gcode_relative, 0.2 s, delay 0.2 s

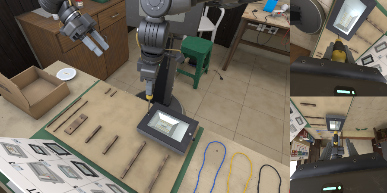R 462 -137 307, 7 72 -70, -99 -4 -14, 44. L 503 55 212, 0 0 -100, 100 5 0, 32. Base. Camera 938 155 651, -65 -18 -74, -29 96 3

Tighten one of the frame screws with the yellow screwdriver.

T2 G91 G1 X0.0 Y0.0 Z0.0 A0.0 B0.0 C-23.0 S0.4
